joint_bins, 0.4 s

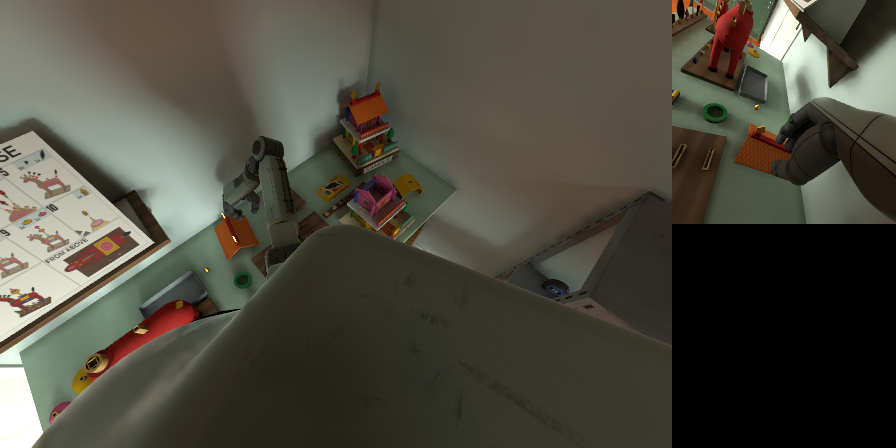R joints 52 33 70 41 -104 -86, 531 -359 157, 3 4 -100, 72 69 5, 28, tips 19 33 149, 30 80 150, 8 80 150, -14 48 79. Torso joints 675. Base. Head -66 61. Camera 57 -60 909, 20 -44 -87, -91 -41 0

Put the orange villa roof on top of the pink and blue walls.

102 144 87 124 141 102 63 128 128 128 128 128 128 128 128 128 128 128 128 128 128 128 128 128 128
